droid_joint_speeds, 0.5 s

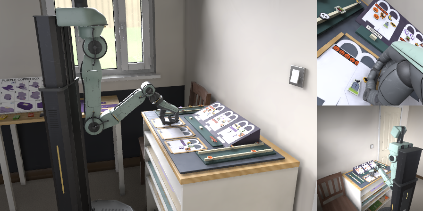R joints -16 -11 137 1 -89 -1, 440 129 11, 1 1 -100, 95 30 1, 0, tips 22 48 128, 25 63 130, 8 52 89, -13 48 80. Torso joints 601. Base. Camera 495 -1429 619, -7 95 -30, 100 7 -2

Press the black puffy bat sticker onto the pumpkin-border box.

[0.00, 0.01, 0.01, 0.00, -0.02, 0.00, 1.00, 0.000, 0.000, 0.000, 0.000, 0.000, 0.000, 0.000, 0.000, -0.010, 0.000, 0.002, -0.009, 0.000, 0.000, 0.000, 0.000]
